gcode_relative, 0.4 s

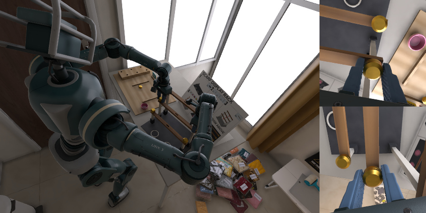R 419 -403 190, 0 0 -100, 99 11 0, 28. L 445 -135 191, 0 0 -100, 12 99 0, 28. Base. Camera -88 -546 869, 53 41 -74, 68 -73 8

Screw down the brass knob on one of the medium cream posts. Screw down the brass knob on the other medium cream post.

T1 G91 G1 X-0.6 Y-0.3 Z-0.1 A-0.3 B-0.4 C-47.2 S0.0
T2 G91 G1 X0.3 Y-0.6 Z-0.1 A-0.3 B-0.2 C-47.1 S0.0
